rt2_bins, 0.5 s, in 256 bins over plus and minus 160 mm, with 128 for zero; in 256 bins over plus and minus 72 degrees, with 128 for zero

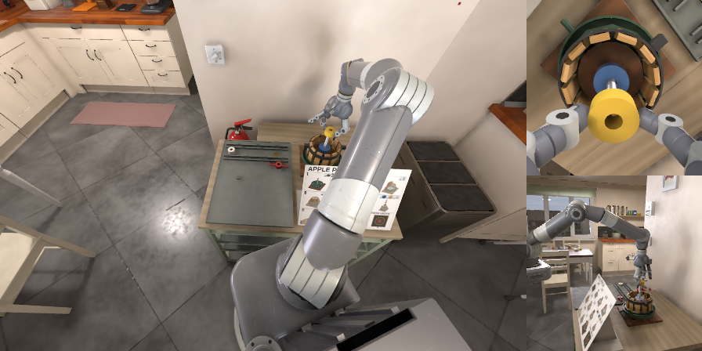R 597 -426 243, 4 1 -100, 93 36 4, 42, tips 0 -35 175, 30 106 172, 0 31 177, -30 100 175. Base. Camera 9 132 908, 55 -20 -81, -34 -94 0

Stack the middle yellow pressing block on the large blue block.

0 127 128 100 128 128 128 209 128 128 128 128 128 128 128 128 128 128 128 128 128 128 128
